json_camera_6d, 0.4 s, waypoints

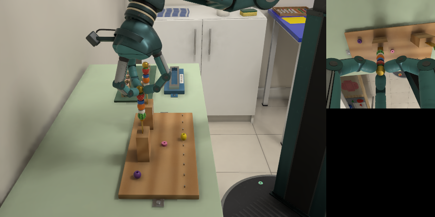R -50 -33 707, 2 87 50, 62 -41 67, 15, tips 0 -16 136, 14 8 136, -13 8 136. Base. Camera 504, -3 -87 -49
{"arm": {"position": [-0.050, -0.033, 0.707], "rotation": [-0.786, -0.293, 0.544, 0.617, -0.406, 0.674], "gripper": 0.015, "thumb": [0.000, -0.016, 0.136], "index": [0.014, 0.008, 0.136], "middle": [-0.013, 0.008, 0.136]}, "base": [0.000, 0.000, 0.000]}

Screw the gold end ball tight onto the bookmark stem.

{"arm": {"position": [-0.050, -0.033, 0.707], "rotation": [-0.973, 0.133, -0.189, -0.230, -0.479, 0.847], "gripper": 0.020, "thumb": [0.000, -0.019, 0.136], "index": [0.016, 0.010, 0.137], "middle": [-0.016, 0.009, 0.137]}, "base": [0.000, 0.000, 0.000]}
